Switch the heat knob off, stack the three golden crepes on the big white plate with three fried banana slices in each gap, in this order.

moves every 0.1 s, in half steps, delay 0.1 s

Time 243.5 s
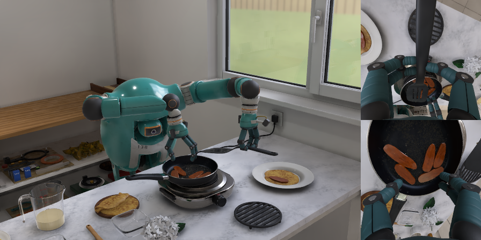C519 R504678646520598491588478459076t500453646i512546647m488546647e419622642 L565660624497599484437486424013t500516629i512486630m488487630e561619705

R529516478496498495500 L515490487496508495500
hold
hold
hold
hold
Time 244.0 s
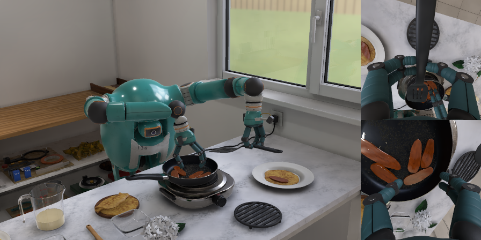C519 R509681642523597489588474460076t500453646i512546647m488546647e421624643 L568658621499598482433486428013t500516629i512486630m488487630e559619704

hold
hold
hold
hold
hold
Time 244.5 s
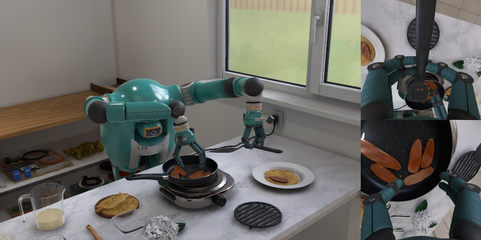C519 R509681642523597489588474460076t500453646i512546647m488546647e421624643 L568658621499598482433486427013t500516629i512486630m488487630e559619704

hold
hold
hold
hold
hold
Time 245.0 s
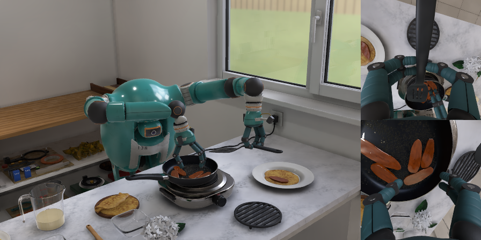C519 R509681642523597489588474460076t500453646i512546647m488546647e421624643 L568658621499598482433486427013t500516629i512486630m488487630e559619704

hold
hold
hold
hold
hold
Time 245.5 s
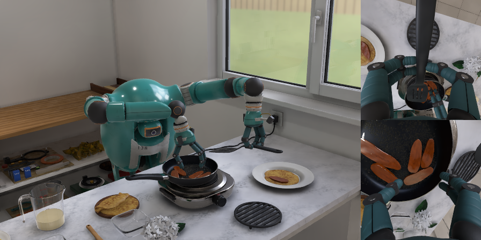C519 R509681642523597489588474460076t500453646i512546647m488546647e421624643 L568658621499598482433486427013t500516629i512486630m488487630e559619704

hold
hold
hold
hold
hold
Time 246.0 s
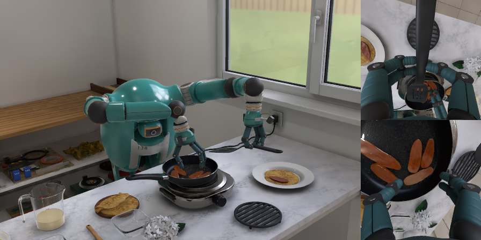C519 R509681642523597489588474460076t500453646i512546647m488546647e421624643 L568658621499598482433486427013t500516629i512486630m488487630e559619704

hold
hold
hold
hold
hold
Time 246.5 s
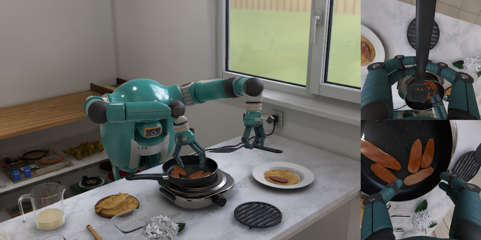C519 R509681642523597489588474460076t500453646i512546647m488546647e421624643 L568658621499598482433486427013t500516629i512486630m488487630e559619704

hold
hold
hold
hold
hold
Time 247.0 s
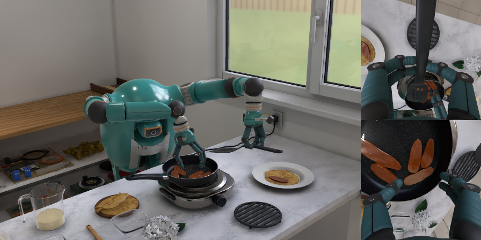C519 R509681642523597489588474460076t500453646i512546647m488546647e421624643 L568658621499598482433486427013t500516629i512486630m488487630e559619704

hold
hold
hold
R499520504
R499540509
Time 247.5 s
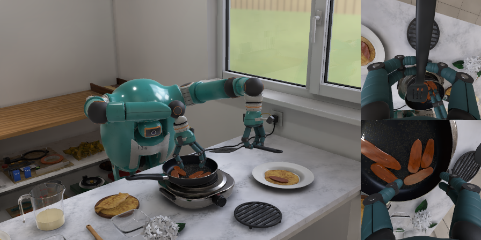C519 R509681642523597489588474460076t500453646i512546647m488546647e421624643 L568658621499598482433486427013t500516629i512486630m488487630e559619704

R497544509
R498534507
R499528504
R499522504499502498500
R499512511499510498500
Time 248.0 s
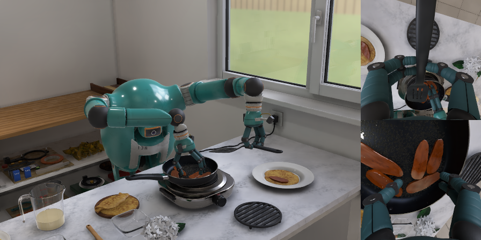C519 R509691644523597489588474460076t500453646i512546647m488546647e421629641 L568658621499598482433486427013t500516629i512486630m488487630e559619704

R500504521502518499500 Li500512494m500513492
R507500523501524502500
R515500520500530500500
R518500517500536500500
R518500517500536500500
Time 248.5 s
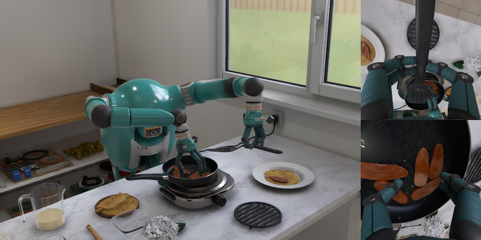C519 R511692649521597485577474442076t500453646i512546647m488546647e426628643 L568658621499598482433486427013t500516629i512486630m488487629e559619704

R518498517500536500500
R518498517500536500500
R516500518500536500500 Lm500512494
R515500520500536500500e535488518
R513500521500536500500
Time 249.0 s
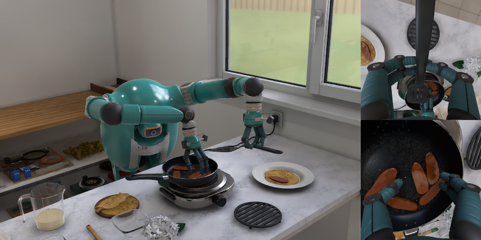C519 R515692653515597479556474421076t500453646i512546647m488546647e434627646 L568658621499598482433486427013t500516629i512486630m488487629e559619704

R513496519500534500500
R504482507500524500500
R497460497500512500500
R487440498500506500500
R478428511501504502500
